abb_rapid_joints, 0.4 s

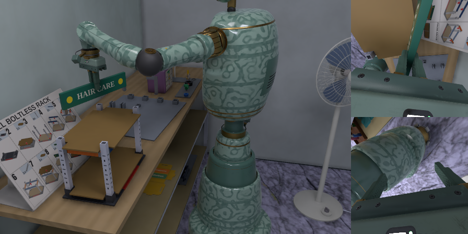R joints 23 -6 117 65 124 98 46, 77 -342 599, 0 49 -87, 1 -87 -49, 110. L joints 77 80 -57 91 -142 133 41, 404 530 1132, -1 0 -100, 99 -15 0, 12. Torso joints 396. Base. Camera -496 1437 1566, 46 -78 -42, -87 -50 -2
T_ROB_R: MoveAbsJ [22.6,-5.5,116.9,65.4,124.1,98.4,45.7], vmax, fine, tool0;
T_ROB_R: g_MoveTo 110.0;
T_ROB_L: MoveAbsJ [76.6,80.4,-57.4,90.7,-141.6,133.0,41.4], vmax, fine, tool0;
T_ROB_L: g_MoveTo 12.4;
Set_torso [395.8];
Set_base [0.0,0.0,0.0];

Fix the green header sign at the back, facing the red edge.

T_ROB_L: MoveAbsJ [75.8,83.6,-55.9,77.8,-143.6,132.0,48.2], vmax, fine, tool0;
T_ROB_L: g_MoveTo 0.5;
Set_base [0.0,0.1,0.0];
